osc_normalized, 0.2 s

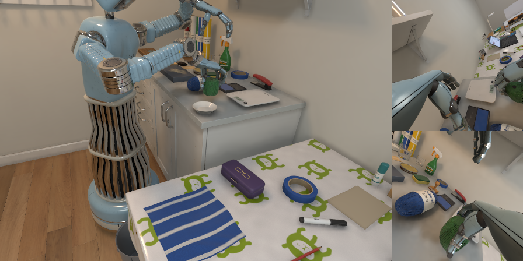R 535 40 992, -2 4 -100, 56 83 2, 75, tips 16 42 128, 25 133 127, 6 134 127, -11 129 122, -27 131 106. L 496 218 1187, 0 0 -100, -100 0 0, 108, tips 16 -23 126, 25 -155 127, 7 -155 127, -11 -156 122, -28 -156 103. Camera 796 -953 1334, -26 82 -50, 94 33 4

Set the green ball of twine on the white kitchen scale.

[0.236, 0.150, 0.085, -0.001, 0.006, -0.052, -0.12, 0.000, 0.000, 0.000, 0.000, 0.000, 0.000, 0.000, 0.000, 0.000, 0.000, 0.000, 0.000, 0.000, 0.000, 0.000, 0.002, 0.142, 0.133, 0.000, 0.000, 0.000, -1.00, 0.000, 0.000, 0.000, 0.000, 0.000, 0.000, 0.000, 0.000, 0.000, 0.000, 0.000, 0.000, 0.000, 0.000, 0.000]
